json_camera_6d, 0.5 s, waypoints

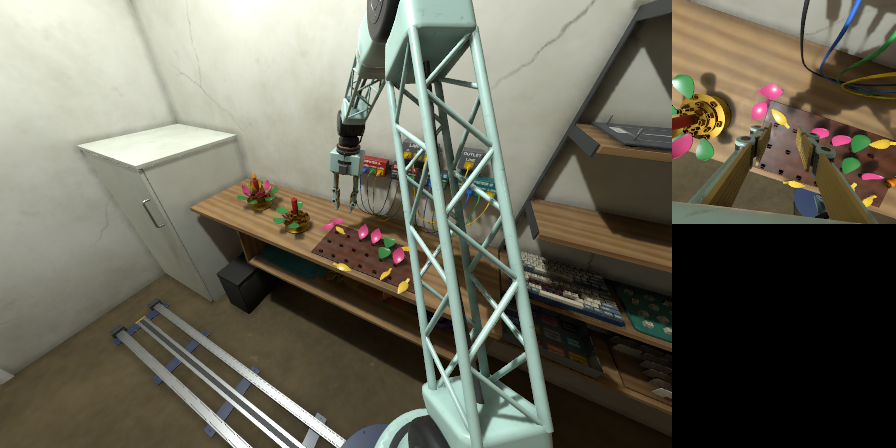R 36 -83 987, -4 80 60, 95 22 -23, 50. Base. Head -20 37. Camera 682, 0 -80 -60
{"arm": {"position": [0.036, -0.083, 0.987], "rotation": [0.319, -0.559, 0.765, 0.947, 0.221, -0.232], "gripper": 0.050}, "base": [0.000, 0.000, 0.000], "head": [-0.344, 0.640]}

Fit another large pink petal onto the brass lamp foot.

{"arm": {"position": [0.166, -0.027, 0.943], "rotation": [0.473, -0.485, 0.735, 0.881, 0.282, -0.381], "gripper": 0.050}, "base": [0.000, 0.000, 0.000], "head": [-0.344, 0.641]}
